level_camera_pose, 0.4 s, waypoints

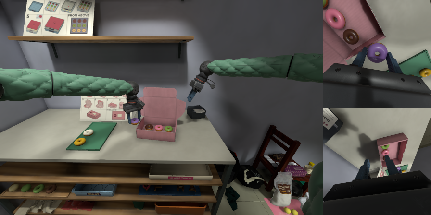R 183 280 741, -41 91 3, -13 -3 -99, 44. L -173 399 663, -1 100 0, -80 -1 -60, 55. Base. Camera 508, 0 42 91, 100 0 0
R546570435459591503487497401044 L457600416499600500420499440055 B500500500

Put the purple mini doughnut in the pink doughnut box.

R546570435459591503486497401044 L486600413500600501420500440055
